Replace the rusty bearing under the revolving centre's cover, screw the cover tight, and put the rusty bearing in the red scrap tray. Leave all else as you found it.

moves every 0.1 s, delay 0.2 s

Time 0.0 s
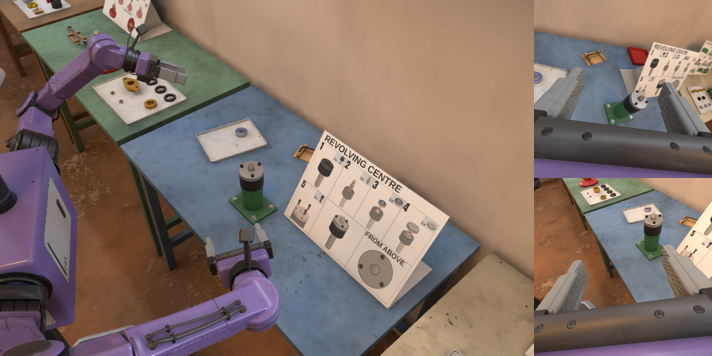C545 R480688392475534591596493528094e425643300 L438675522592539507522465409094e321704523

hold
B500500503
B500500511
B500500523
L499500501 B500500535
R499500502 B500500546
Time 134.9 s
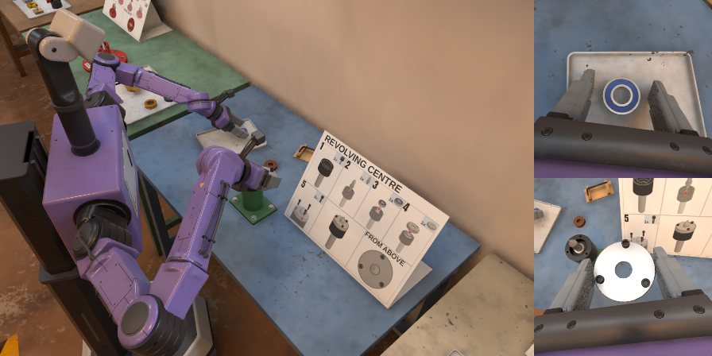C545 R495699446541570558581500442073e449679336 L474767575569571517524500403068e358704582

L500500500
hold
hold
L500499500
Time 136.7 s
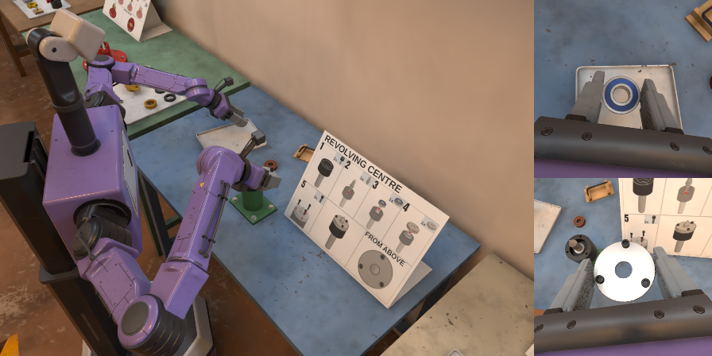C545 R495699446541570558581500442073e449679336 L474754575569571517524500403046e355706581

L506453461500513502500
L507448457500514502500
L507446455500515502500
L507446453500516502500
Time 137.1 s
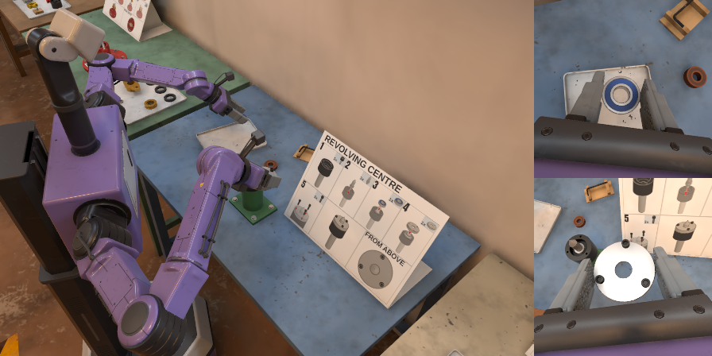C545 R495698446541570558581500442073e449679336 L476743566569572510514500401046e357704582

L507447451499516502500
L508452446499517501500
L508459441499517500500
L509470436499518500500
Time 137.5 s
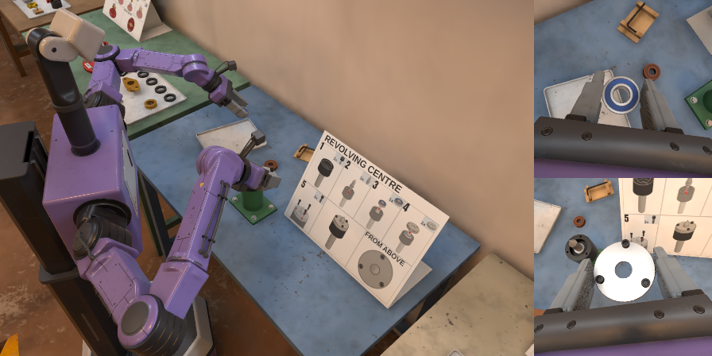C545 R495699446541570558581500442073e449679336 L478725550567574498496501400046e364697584

L509479432499518499500
L510490430499518499500
L510499428499517498500
L510505428499516498500
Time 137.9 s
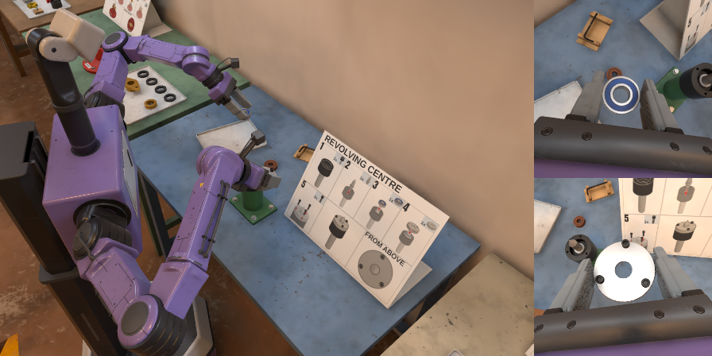C545 R495698446541570558581500442073e449679336 L481713529565574484476500403046e376686584

L510508429499515498500
L508508434498514498500
L507508441498513498500
L506506451498511498500
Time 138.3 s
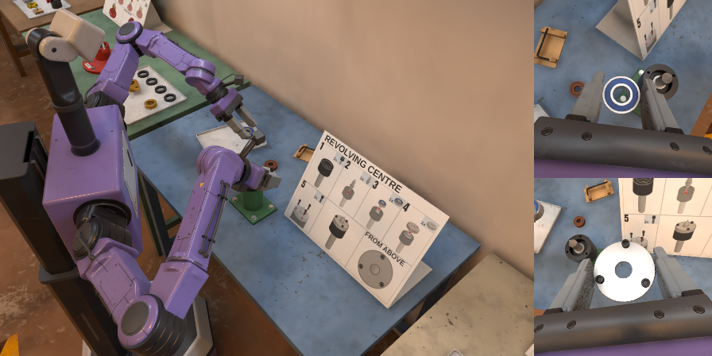C545 R495698446541570558581500442073e449679336 L484714504562573471457500410046e391676580

L505504462499509498500e528497488
L503502476
hold
hold
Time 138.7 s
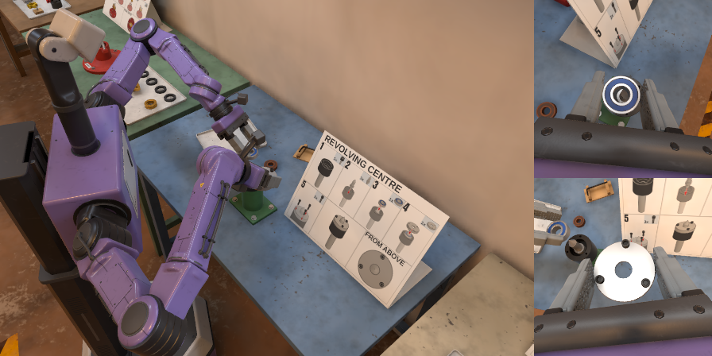C545 R495698446541570558581500442073e449679336 L486716486558572462445500416046e404672574

hold
L499506500
L499512500499501500500
L499516500
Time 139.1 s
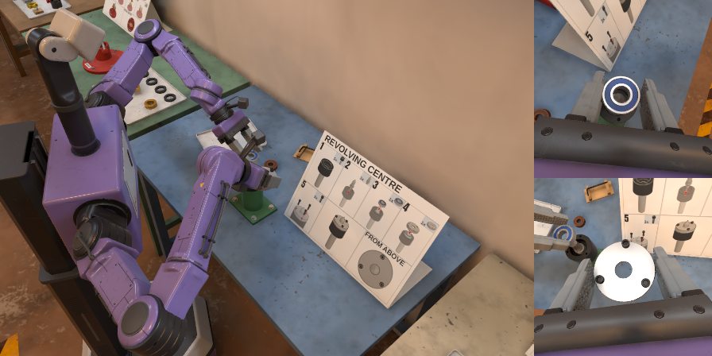C545 R495698446541570558581500442073e449679336 L487716483558571460444500417046e406672573

L499515501
L499513501
L499512500
L499511500
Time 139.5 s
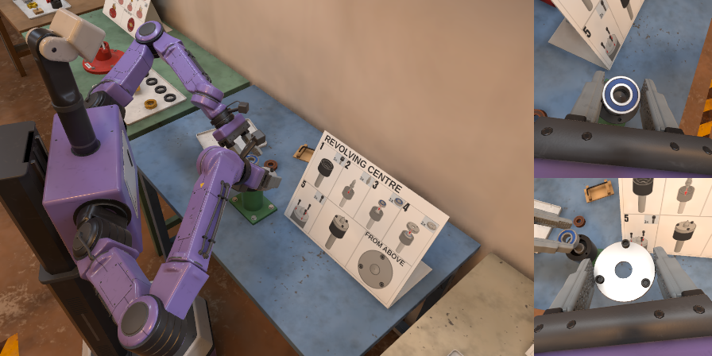C545 R495699446541570558581500442073e449679336 L487721483558571459443499418046e407674574

L499511500
L499511500
L499511500
L500510500
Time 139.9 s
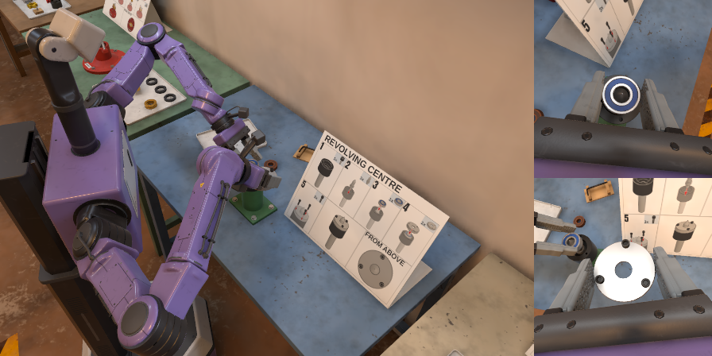C545 R495699446541570558581500442073e449679336 L487725483558571459443499418046e407675574

L500509500
L500508500
L499508500
L499507500
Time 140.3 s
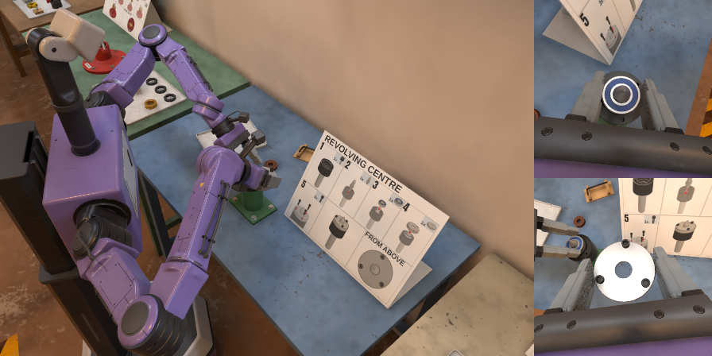C545 R495698446541570558581500442073e449679336 L487729483558571459443499418046e408677574

L499505500
hold
hold
hold
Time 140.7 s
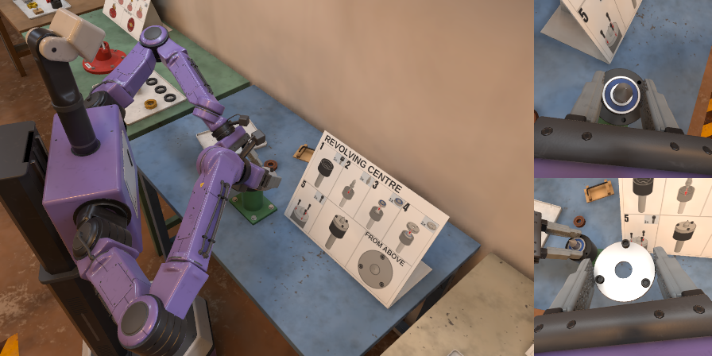C545 R495698446541570558581500442073e449679336 L487731483558570459443500418046e409678574

L500502500500500500522
hold
L500502501
hold
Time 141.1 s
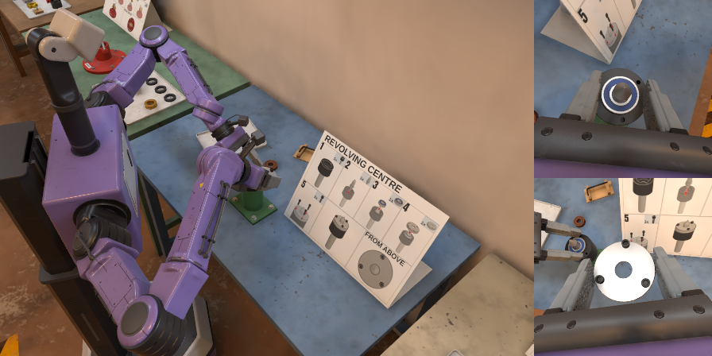C545 R495698446541570558581500442073e449679336 L487731483559570459443500418066e409678574

L500494501
L500480501
L501462504500499500500
L501449510500498500500
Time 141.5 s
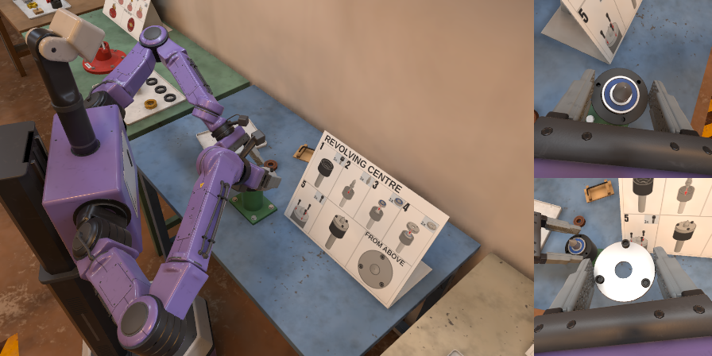C545 R495699446541570558581500442073e449679336 L487731483558570459443500418068e409678574

R497498507 L504448524500494499500
R494496522 L507455540499489499500
R491494539e524481528 L510464554499485498500
R488492552500501499500 L512470562498483497500
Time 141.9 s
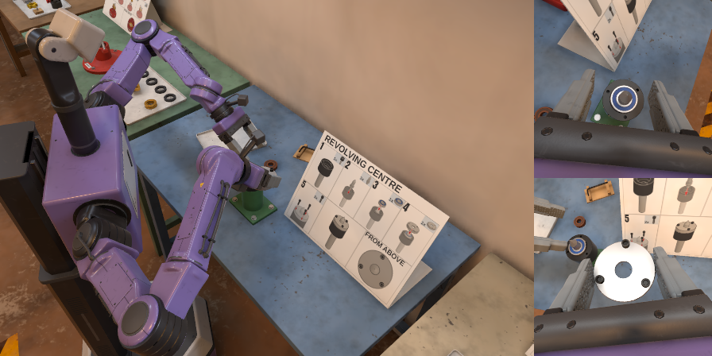C545 R495698447541570558581500442073e449679336 L488714488560570462446500416068e404673575

R486493560 L511474562498484496500
R484496563500502499500 L510477556499485496500
R484505561 L508480547499487497500
R485519556501502500500 L507484538499489498500
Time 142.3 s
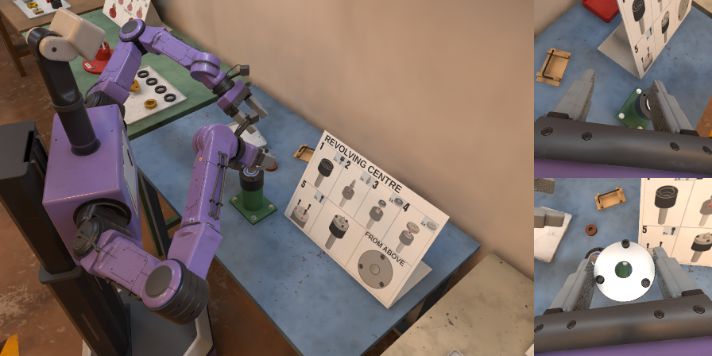C545 R491697465542570557581500441073e458671348 L492704509569567472463500407068e393674579

R489533545501502500500 L505489528499493498500
R492542530 L503494515
R496542515
R498538505501501500500
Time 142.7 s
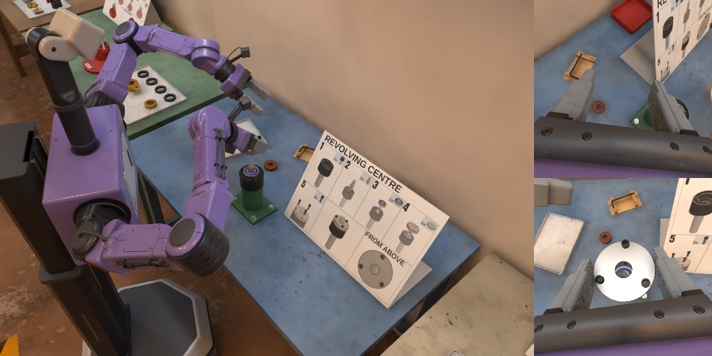C545 R487704484543571556579500439073e467664367 L494699522574564480474499403068e387677581

R499528500
R499515499
hold
hold
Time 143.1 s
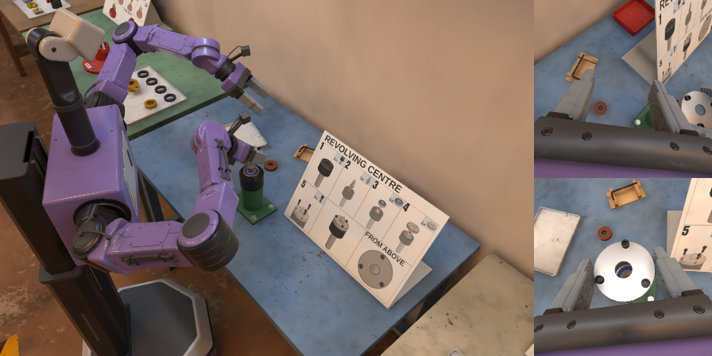C545 R486717486544570556579500438073e470667373 L494698522574564480475500403068e386677581

hold
hold
hold
R500504499502500498500
R500510499503500497500
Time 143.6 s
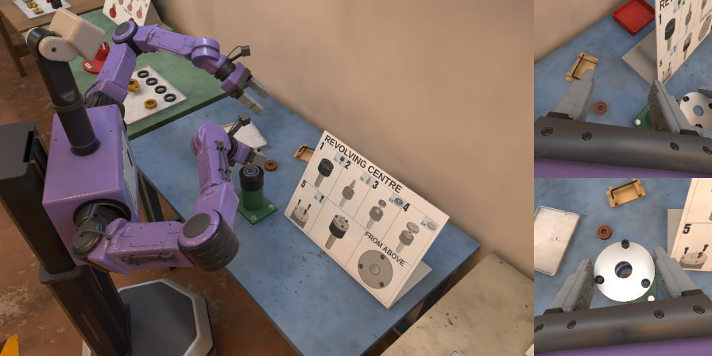C545 R486717486544570556579500438073e471668373 L494698522574564480475500403068e386677581

R499515499503500497500
R499516499
R499515500
R499514500
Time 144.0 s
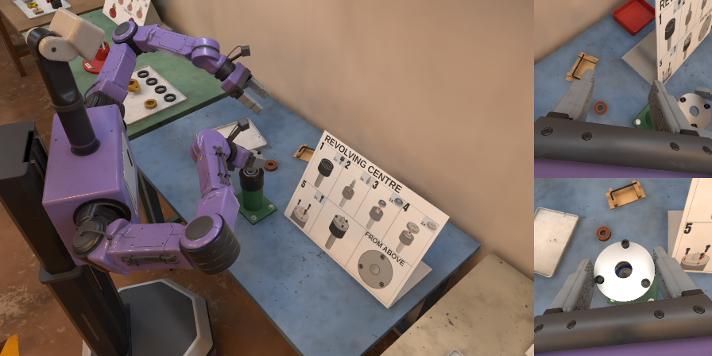C545 R486721486546567558578500438073e471669372 L494698522574564480475499403068e386677581

R499512500
R499511499
R500510499
R500510499
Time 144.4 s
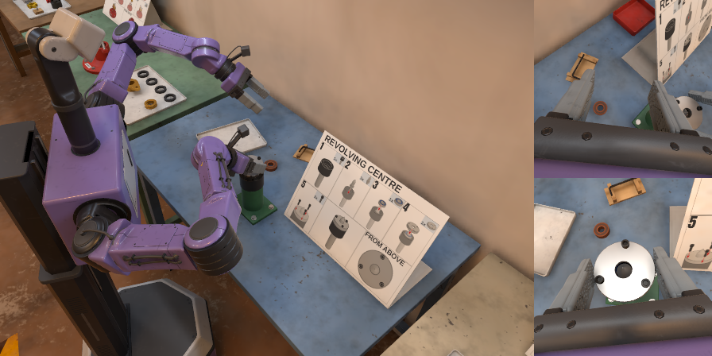C545 R486726486546567558578500438073e472671373 L494698522574564480475499403068e386677581

R500509500
R500506500
R499504499
R499503499
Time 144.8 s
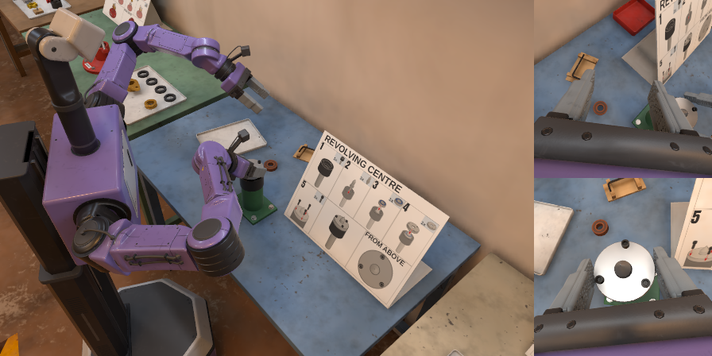C545 R486730486546567558579500438073e473673374 L494698522574564480475499403068e386677581

R499504499
hold
R500501499
hold
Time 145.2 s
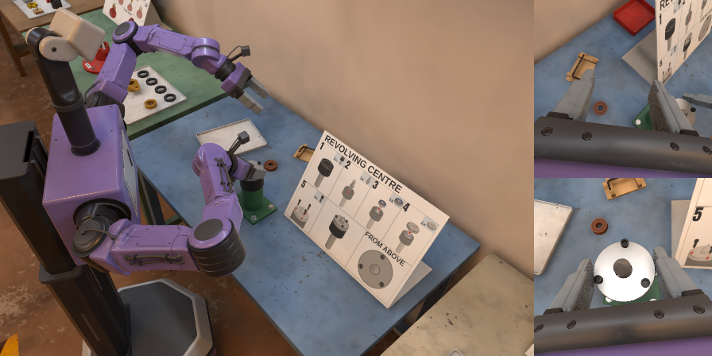C545 R486731486546567558579500438073e474674374 L494698522574564480475499403068e386677581

hold
R500501499500500500521
hold
hold
hold
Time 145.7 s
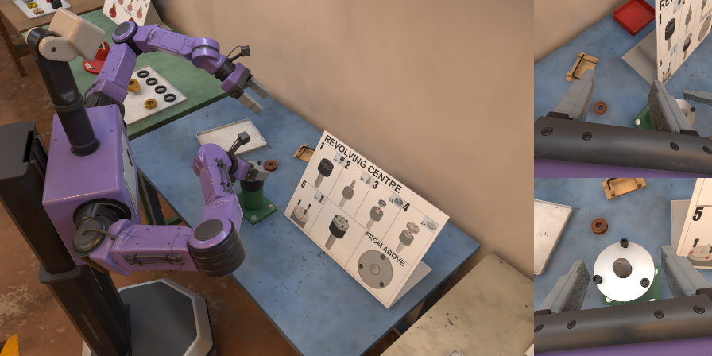C545 R486731486546567558579500438094e474674374 L494698522574564480475499403068e386677581

R500492501 L499497506500498500500
R500479500 L496492517500495500500
R500465499 L492487531500491500500
R501459497499499499500 L489486542501489501500
R502466496493492496500 L487490549501487501500
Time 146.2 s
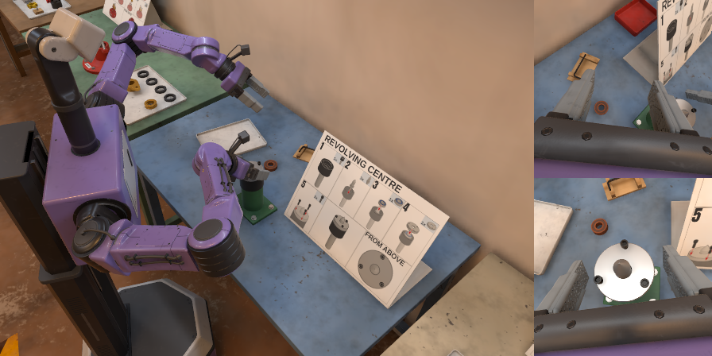C545 R486729486546567558578500438094e473673374 L494698524575564482477499403068e385677581

R502481495481481491500 L487497553501487501500
R501495495472470487500 L488504552500487500500
R499501496467464485500 L489509548500488500500
R499503496467461485500 L490511540500490500500
